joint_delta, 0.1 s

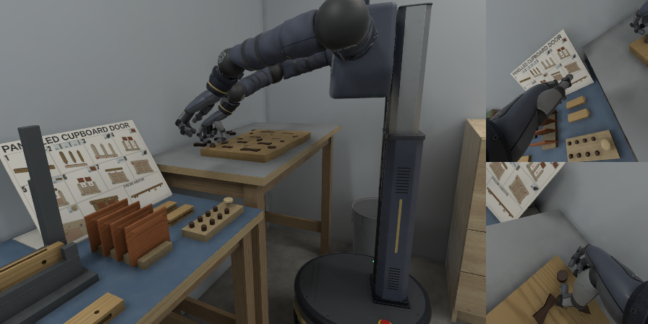R joints 76 6 -98 81 40 -70 83, 577 77 881, 0 1 -100, 100 8 0, 23, tips 16 20 106, 17 73 108, 6 43 72, -10 40 64, -22 39 58. L joints 53 88 -63 122 58 -52 44, 467 385 973, 0 0 -100, -100 0 0, 0, tips 64 -96 80, 23 -81 105, 5 -84 111, -13 -78 106, -32 -69 91. Torso joints 724. Base. Camera 92 1173 1133, 30 -91 -27, -95 -30 -5

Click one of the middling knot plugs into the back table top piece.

R494497486489494515508499t500500500i500501500m500500501r500500501l501500501 L501500501500501499499500t499500500i500500500m500500500r500500500l500499501 B500500500
